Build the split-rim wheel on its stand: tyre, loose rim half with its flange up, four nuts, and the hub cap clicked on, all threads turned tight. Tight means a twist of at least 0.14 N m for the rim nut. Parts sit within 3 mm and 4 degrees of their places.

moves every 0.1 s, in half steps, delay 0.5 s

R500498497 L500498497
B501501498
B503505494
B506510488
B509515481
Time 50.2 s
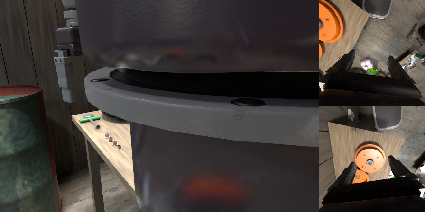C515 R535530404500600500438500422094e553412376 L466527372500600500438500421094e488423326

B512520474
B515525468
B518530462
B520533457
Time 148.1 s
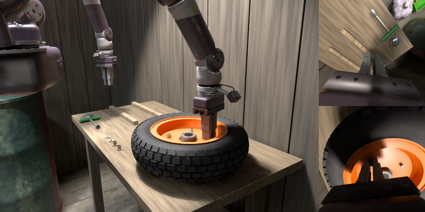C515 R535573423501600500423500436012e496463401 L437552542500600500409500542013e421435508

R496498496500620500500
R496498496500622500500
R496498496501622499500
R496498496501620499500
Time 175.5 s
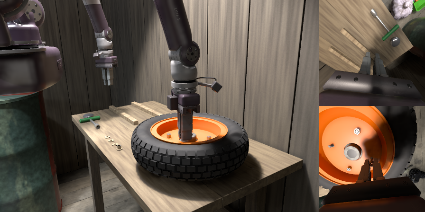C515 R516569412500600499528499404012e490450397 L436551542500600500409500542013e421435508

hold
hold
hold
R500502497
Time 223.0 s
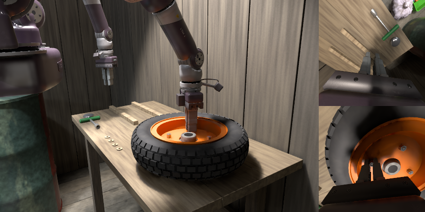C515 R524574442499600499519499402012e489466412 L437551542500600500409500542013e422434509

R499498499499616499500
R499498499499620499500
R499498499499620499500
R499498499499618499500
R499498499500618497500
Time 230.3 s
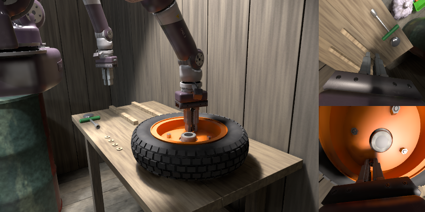C515 R524574442499600499400499494012e489466412 L437551542500600500409500542013e421434509

R497498497499620499500
R497498497499620499500
R497498500500618497500
R497498500500618497500
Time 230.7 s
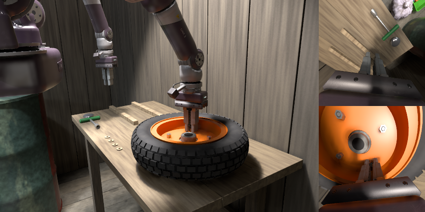C515 R524574442500600499424500565012e489466412 L437551542500600500409500542013e421434509

R497498500501620499500
R497498500501620499500
R497498500500618500500
R497498500500618500500
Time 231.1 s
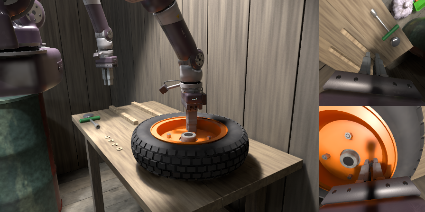C515 R524574442499600499502501600012e489466412 L437551542500600500409500542013e421434509

R497498500500620497500
R497498500500596497500
R497498500500558500500
R497498500500526500510
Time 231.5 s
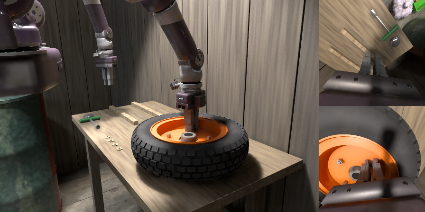C515 R524574442499600499585501553012e489466412 L437551542500600500409500542013e421434509

R497498500500508500508
hold
hold
R500500497500474500500
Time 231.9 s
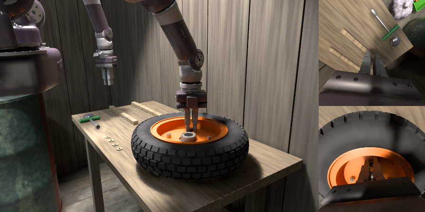C515 R524574442500600499600500491012e489466412 L437551542500600500409500542013e421434509

R499500496501430501500
R499498496501400501500
R500498497501390501500
R499498499501386501500
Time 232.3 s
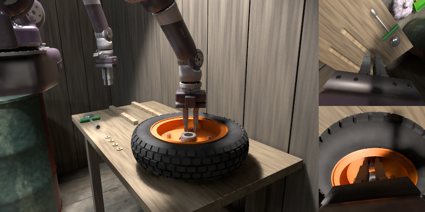C515 R524574443499600499599500485020e489466413 L436552542500600500409500542013e421434509

R499498499501386501500
R500498497501388501500
R500498497500388500500
R499498499500386500500
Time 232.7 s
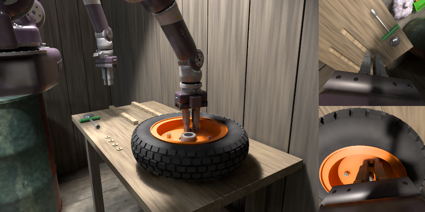C515 R524574442499600499588501547020e489466412 L437551542500600500409500542013e421434509

R499498499501388501500
R499498499501386501500
R499498496500386500500e497508497 Le503502503
R497498497499388501500
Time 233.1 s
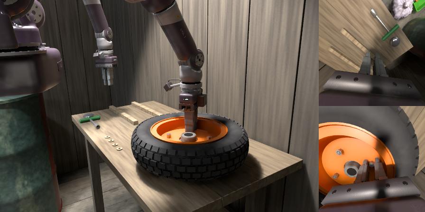C515 R524574442499600500534501594020e489466412 L437551542500600500409500542013e421434509

R497498497500388503500
R499498499501386501500
R500498497501388501500
R499498496500388500500
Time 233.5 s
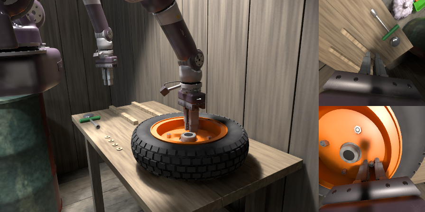C515 R524574442500600500453500588020e489466412 L437551542500600500409500542013e421434509

R499498496500388500500
R499498499501386501500
R499500499501386501500
R499500499500412500487
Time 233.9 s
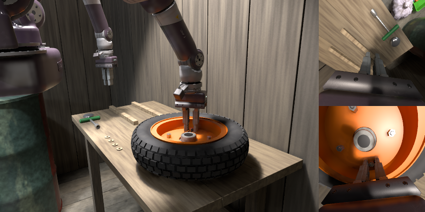C515 R524574442499600500401499513020e489466412 L437552542500600500409500542013e422434509

R497498497500458500500
R497498497500490500500
R500498497
R500498497500526500500
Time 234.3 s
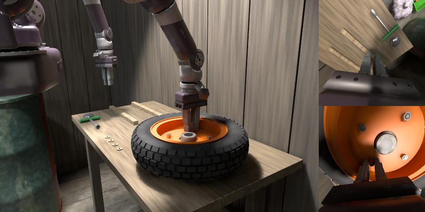C515 R524574442499600500417499444020e489466412 L436551542500600500409500542013e422434509

R500498497500572500495
R500498497499604499500
R500498497499614499500
R499498499500614497500
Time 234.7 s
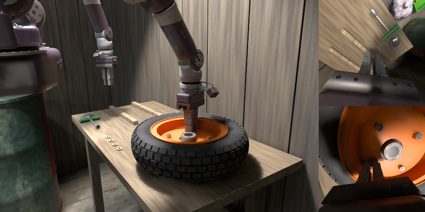C515 R524575442500600499438499422012e488466412 L437551542500600500409500542013e422434509

R497498497500614497500
R497498497500616500500
R497498497500616500500
R497498497499616499500
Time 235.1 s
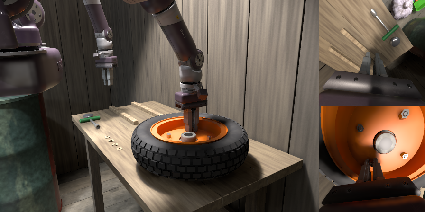C515 R524575442499600499406499467012e489467412 L436552542500600500409500542013e422434509

R497498497499616499500
R497498497500614497500
R496498498501614499500
R496498498500614500500
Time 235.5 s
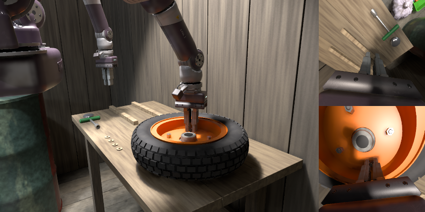C515 R524575442500600499413500549012e489466412 L437551542500600500409500542013e422434509

R496498498500618500500
R496498498499616499500
R496498498499614499500
R497498500499616499500
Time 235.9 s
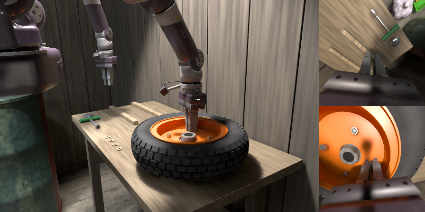C515 R524575442500600499490501600012e489466412 L437551542500600500409500542013e422434509

R497498500501616499500
R497498500501616499500
R497498500500616497500
R497498500499594499500
